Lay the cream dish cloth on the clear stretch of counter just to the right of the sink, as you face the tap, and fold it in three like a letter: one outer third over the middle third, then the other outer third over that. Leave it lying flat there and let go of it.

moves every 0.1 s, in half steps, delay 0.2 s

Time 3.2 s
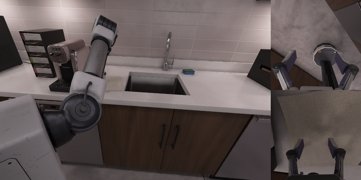C530 R436600468499600506599501515065e468512399 L269570352500600500576500565096e321501293

hold
hold
R503498494
R503496494
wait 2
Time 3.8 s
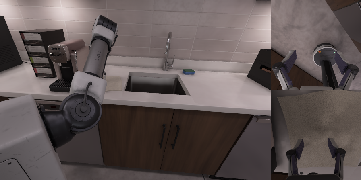C530 R436600467499600506599501515065e468512399 L269570352500600500576500565096e321501293

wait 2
L501496496
R501498496e489500505 L501492496e495500505
Re489496507 L501484496e495494505
R501500496e489494509 L501480496e495488505
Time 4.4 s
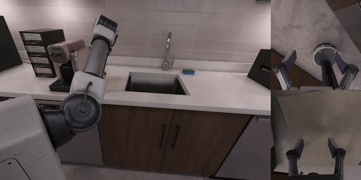C530 R436600467499600506599500515065e468511399 L269570352500600500576500565096e321500293

Re487492508 L501476496e495486505
Re487490510 L501472496e495482505
Re487486510 L501468496e495476505
Re484486512 L501464496e495474505
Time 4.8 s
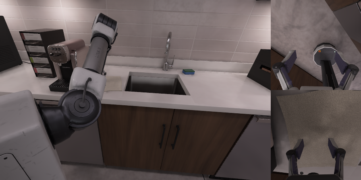C530 R436600467499600506599500515065e467509400 L270565352500600500576500565096e321496293

Re484484512 L501460496e495470505
Re482484514 L501458496e495468505
Re482482514 L500456498e495466505
Re480482514 L500452498e495464505
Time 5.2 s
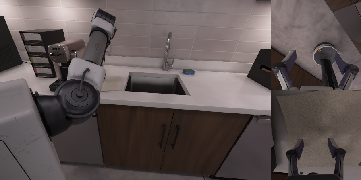C530 R436600467499600506599500515065e466505402 L270558352500600500576500565096e321488292

Re480482514 L501452496e495462505
Re480484514 L501452496e495462505
Re480484514 L501452496e495464505
Re480486512 L501452496e495464505
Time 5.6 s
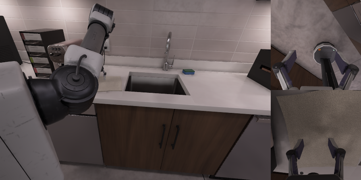C530 R436600467499600506599500515065e464500405 L270548352500600500576500565096e321478293

Re478488511 L501454496e495466505
Re478488511 L501458496e495466505
Re481490510 L501462496e495470505
R501496496e481492508 L501464496e495474505
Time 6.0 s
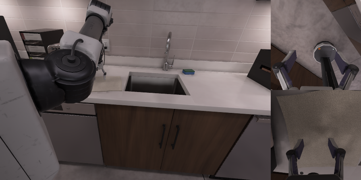C530 R436600467499600506599500515065e461496407 L270539352500600500576500565096e321469293

Re483494508 L501466496e495480505
Re485496506 L501470496e495484505
Re485498506 L501476496e495488505
L501480496e495492505
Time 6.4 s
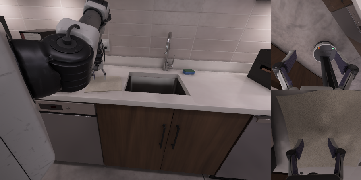C530 R436600467499600506599500515065e459494408 L270532352500600500576500565096e321462293

R499494496 L499486496e495498505
L499492496
L501496496
hold
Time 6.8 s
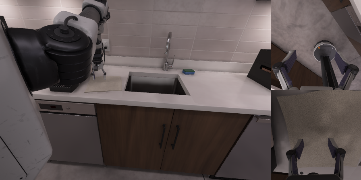C530 R436600467499600506599500515065e458493408 L269529352500600500576500565096e321460293

hold
R502498496
R501502496
R500506498
R500508498
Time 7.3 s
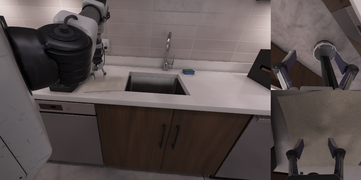C530 R436600467499600506599500515065e458493408 L270528352500600500576500565096e321459293

R500508498
R501508496
R501508496
R501508496
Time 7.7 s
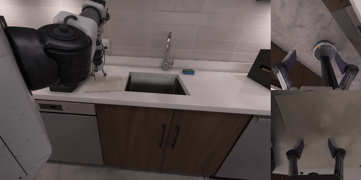C530 R436603468499600506599500515065e457495409 L269528352500600500576500565096e321459293

R501506496
R501506496
R501508496
R501508496
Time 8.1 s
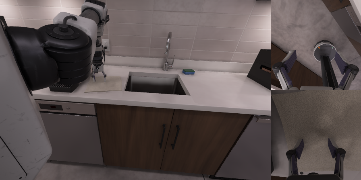C530 R436605467499600506599500515065e457496409 L270528352500600500576500565096e321459293

R501508496
R499508496
R499508496
R501496496
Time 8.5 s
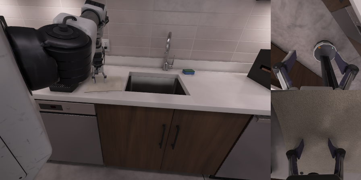C530 R436607467499600506599500515065e456498410 L270528352500600500576500565096e321459293

hold
hold
hold
hold
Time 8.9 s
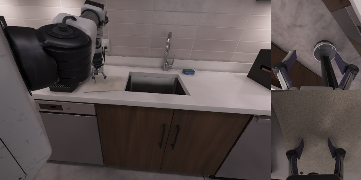C530 R436607467499600506599500515065e456498409 L269528352500600500576500565096e321460293

hold
R500502498504500501500
R501506492
R502506470496504498500
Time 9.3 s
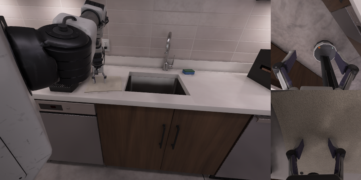C530 R436607467499600507599500515065e456498409 L270528352500600500576500565096e321459293

R505508444484508496500
R509506429476510497500
R514504421472510498500
R521504418470512498500
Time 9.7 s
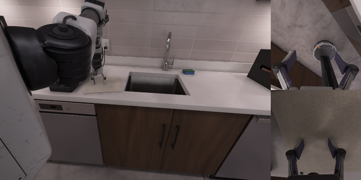C530 R437608459500600500599500511065e457495409 L269528352500600500576500565096e321460293

R529504415470512498500
R541502413468512498500
R555502414468514498500
R569502420468514500500
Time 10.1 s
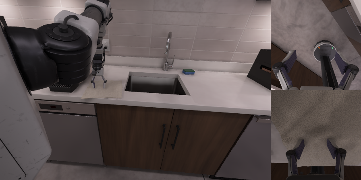C530 R442607444500598481600500502065e464493409 L269528352500600500576500565096e321460293

R582504426470514500500
R591504435472514500500
R596504442474514501500
R601504449474512499500
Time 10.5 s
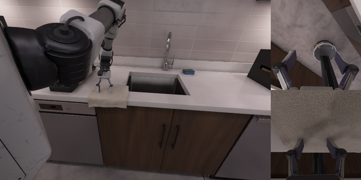C530 R457607430496593463600501492065e482494407 L269528352500600500576500565096e321460293

R605504453474510499500
R606504457474508499500
R606504461476504499500
R609504466478500499500
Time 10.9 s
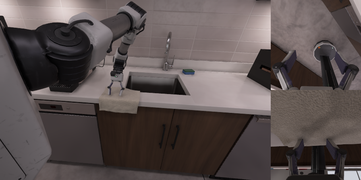C530 R476607422490585448599502484065e503501402 L269528352500600500576500565096e321460293

R612504472480500499500
R613504480484500498500
R615504487486498496500
R614504490490498497500
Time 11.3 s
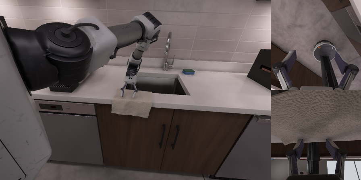C530 R498607417487577438598502483065e516510395 L269528352500600500576500565096e320460293

R616504493492498497500
R614504492
R612504494
R612504492501500494500
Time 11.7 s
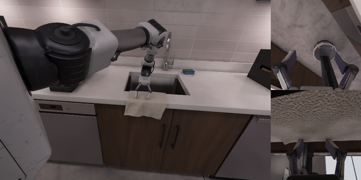C530 R520607417487574434599502483064e519515393 L269528352500600500576500565096e320460293

R614504488503500494500
R613504484507498495500
R613506484511498493500
R613506482515498492500
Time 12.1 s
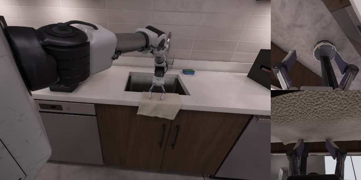C530 R542606416487575435598502483064e519521393 L269528352500600500576500565096e320460293

R611506484517498492500
R607506485521498493500
R602506487525498491500
R602508491534498490500
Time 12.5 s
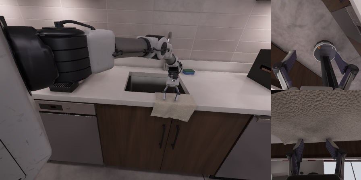C530 R563607413489582444599502483065e522528390 L269528352500600500576500565096e320460293

R608508494542500489500e537508466
R599508497542502489500e530506468
R587510499538504489500e523500475
R572510501537504491500e519502478
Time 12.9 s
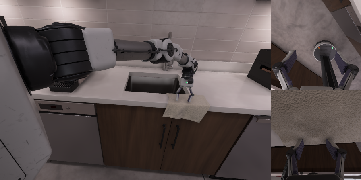C530 R583607412493594467598502483065e529529384 L269528352500600500576500565096e320460293

R570508505538506489500e514510484
R569508515542510487500e512516487
R569508525546514486500e510526481
R572506535551524482500e508530483
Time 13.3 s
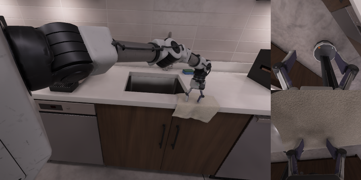C530 R596607413497600493598501478065e533530379 L269528352500600500576500565096e320460293

R577502544553536479500e504528484
R576502554554544475500e501522494
R567502559548546474500
R552502565542544475500
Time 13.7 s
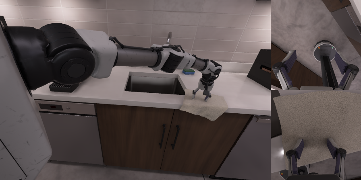C530 R610607422512596526591500458065e535535376 L269528352500600500576500565096e320460293

R533504569533538476500
R519504569527532477500
R509504568525528479500
R504504551518520484500
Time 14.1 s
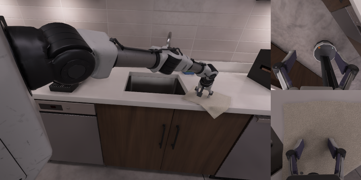C530 R618606435535584541576500435065e532536379 L269528352500600500576500565096e320460293

R499504526
R497504506504502497500
hold
hold
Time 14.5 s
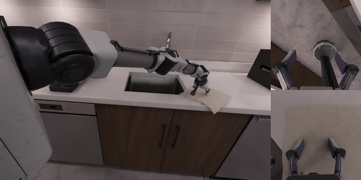C530 R619606441545578544570500428065e531537381 L269528352500600500576500565096e320460293

R496506499
hold
hold
R496492498498496504504
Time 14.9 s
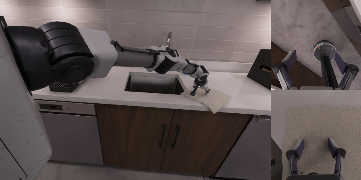C530 R619606441545577544570500428065e530537381 L269528352500600500576500565096e320460293

R493478493493494509500
R489474476486494516500
R481478457479496522500
R475492446477498523500
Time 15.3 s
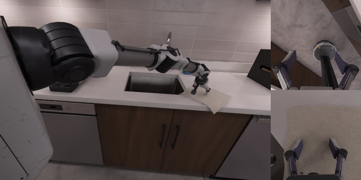C530 R618604440540582541572500431070e532534380 L270528353500600500576500565096e320460293

R472506448479502522500
R481520463486506512500
R488528480493508505500
R495520493
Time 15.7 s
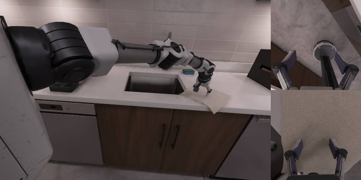C530 R614605432529591529571500430070e533531379 L269528352500600500576500565096e320460293

R500508498502504498500
R508504503507504495500
R515504510511508489500
R524504517514510484500
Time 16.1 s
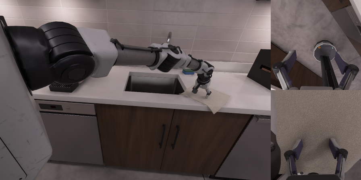C530 R614607432531591529569500427070e533534379 L269529352500600500576500565096e320460293

R525504521516510482500
R526504519517510480500
R522504517514510482500
R517504512512508485500
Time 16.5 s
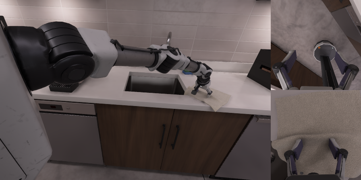C530 R620607435543583536563500423070e531536380 L269528352500600500576500565096e320460293

R511504507507504489500
R506504503505502495500
R500504500
hold
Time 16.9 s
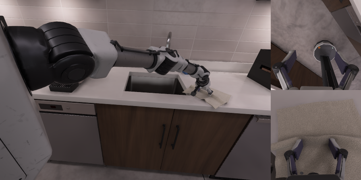C530 R622606438550577539561500420070e531538380 L269528352500600500576500565096e320460293

hold
hold
R493504495498498504500
R485506492493496509500
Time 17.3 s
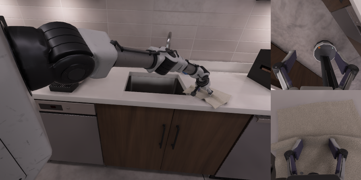C530 R622606438551577539560500420070e531538380 L269528352500600500576500565096e320460293

R477506487488494515500
R472506484486494518500
R470506482486494518500
R470506482486494516500
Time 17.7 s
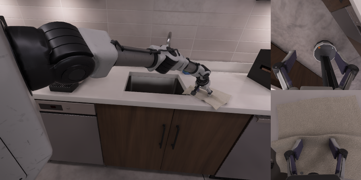C530 R619607436543583535563500422070e531536380 L269528352500600500576500565096e320460293

R476506485490494515500
R481506490493496511500
hold
hold
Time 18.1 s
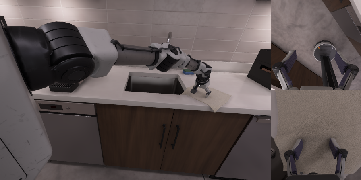C530 R615607434535589530565500424070e532534380 L269528352500600500576500565096e320460293

hold
R496492498500494502504
R500480498500492500500
R516476498507494495500
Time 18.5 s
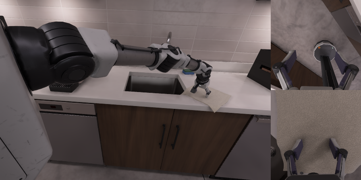C530 R615606434533590530567500425073e532534380 L269528352500600500576500565096e320460293

R528480500514500488500
R530496500514504484500
R524508501514506486500
R514518500509504489500
